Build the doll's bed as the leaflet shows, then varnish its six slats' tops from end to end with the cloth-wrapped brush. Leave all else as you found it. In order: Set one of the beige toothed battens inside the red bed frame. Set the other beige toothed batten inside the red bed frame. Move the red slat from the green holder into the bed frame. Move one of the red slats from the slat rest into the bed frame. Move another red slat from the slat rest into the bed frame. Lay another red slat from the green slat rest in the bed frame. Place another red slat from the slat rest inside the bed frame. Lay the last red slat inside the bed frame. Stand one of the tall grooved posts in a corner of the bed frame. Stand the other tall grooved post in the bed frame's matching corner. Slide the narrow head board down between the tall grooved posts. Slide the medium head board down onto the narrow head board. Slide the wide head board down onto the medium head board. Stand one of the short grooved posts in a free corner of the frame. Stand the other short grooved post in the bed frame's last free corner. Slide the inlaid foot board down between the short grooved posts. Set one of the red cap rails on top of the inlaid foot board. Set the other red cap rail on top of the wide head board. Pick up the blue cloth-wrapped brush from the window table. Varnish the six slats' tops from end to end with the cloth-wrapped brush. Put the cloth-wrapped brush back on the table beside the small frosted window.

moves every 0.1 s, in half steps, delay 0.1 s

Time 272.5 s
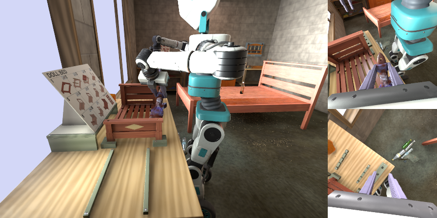C521 R486543591500600500585500553044e549489632 L499554450520573566596500470039e548505365

L500508496
L500516496
L499516504
L498512516
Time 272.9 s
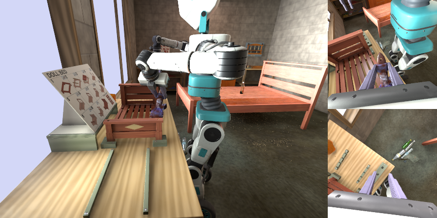C521 R486543591500600500585500553044e549489632 L499556450521573566595500470039e548505365

L498508533
L497504548
L495502560
L494502568
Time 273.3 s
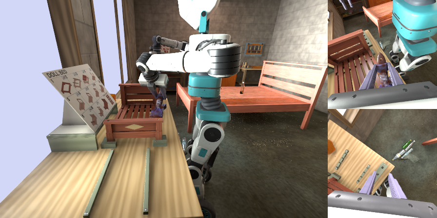C521 R486543591500600500585500553044e549489632 L499557455521573565595500470039e543503365

L493500576
L492500583
L493500581e423474529
L494496573e432474528
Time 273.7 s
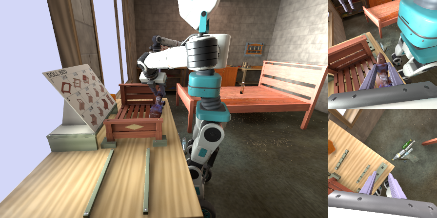C521 R486543591500600500585500553044e549489632 L497558473521573565595500470039e527499369

L493482540e464484516
L493472502e502492501
L490478453
L484492417503500499500
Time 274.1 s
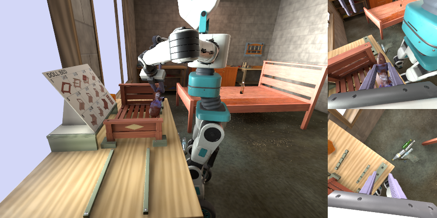C521 R486544592500600500585500553044e549489632 L496556482521573565595500470039e518494373

L483498397503500499500
L484500394
L486502405
L489504421
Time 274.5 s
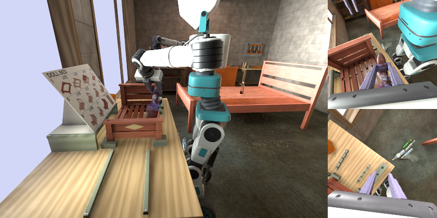C521 R486543591500600500585500553044e549489632 L492553464520572567596500471039e535500367

L491510443500502500500
L496516466
L498518493
L499514515498500499500
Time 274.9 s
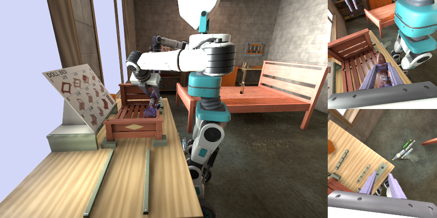C521 R486543591500600500585500553044e549489632 L490555449521571567595501470039e541502365

L496508533
L495502547
L495500558
L494500566
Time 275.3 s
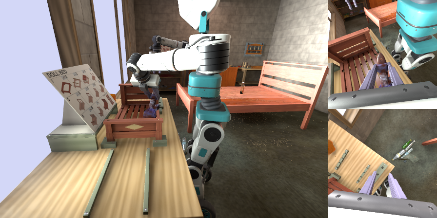C521 R486543591500600500585500553044e549489632 L490557455521572566595500470039e536501366

L492500578
L492500585e432476528
L494500583e430472532
L494496573
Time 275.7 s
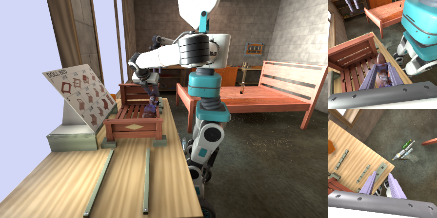C521 R486543591500600500585500553044e549489632 L488558471521572566595499470039e522497371

L492484533
L490474488
L485480432
L481492392503500499500
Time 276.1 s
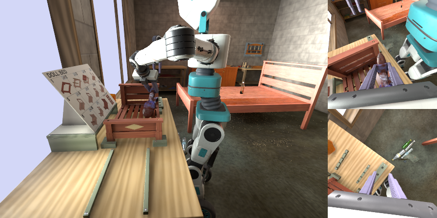C521 R486543592500600500585500553044e549489632 L487555480521572566595500470039e516493374

L482498384
L484502394
L488502419
L491502443
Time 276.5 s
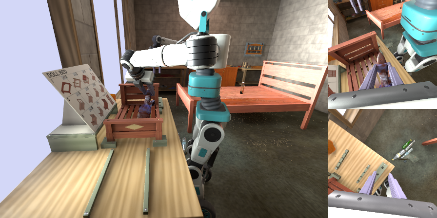C521 R486543591500600500585500553044e549489632 L482553456521570568596500471039e530499368

L496500471
L499500491
hold
hold
